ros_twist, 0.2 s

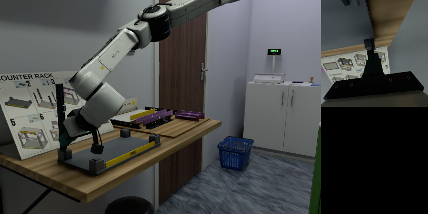R 532 596 76, 79 15 -60, -19 98 0, 2. Base. Camera -191 927 318, 69 -70 -18, -71 -70 0

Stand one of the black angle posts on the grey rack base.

twist: {linear: {x: 0.004, y: 0.003, z: -0.029}, angular: {x: 0.00, y: 0.00, z: 0.00}}
gripper: {position: 0.000}
cmd_vel: {linear: {x: 0.000, y: 0.000}, angular: {z: 0.00}}
